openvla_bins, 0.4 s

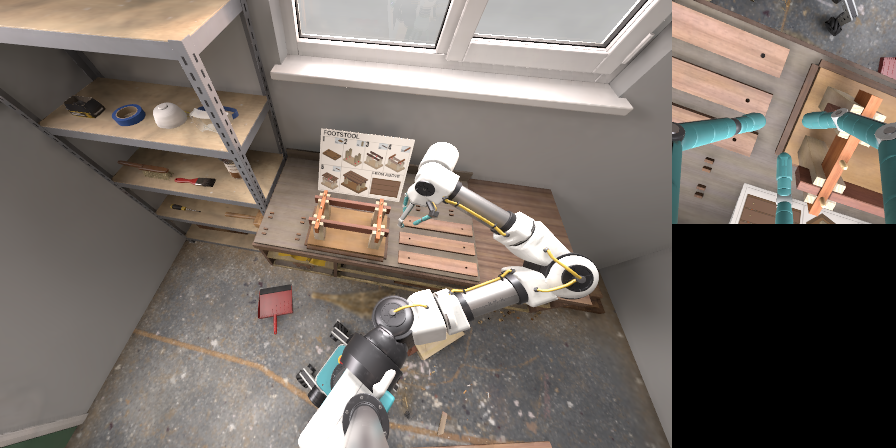R 264 -12 822, 1 50 87, -94 -29 17, 40, tips 0 -27 199, 23 13 200, -23 14 200. Base. Head -50 60. Camera 950, 0 -49 -87

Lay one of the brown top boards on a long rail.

129 128 128 128 128 128 59 128 128 128 128 128 128 128 128 128 113 155 82 128 128
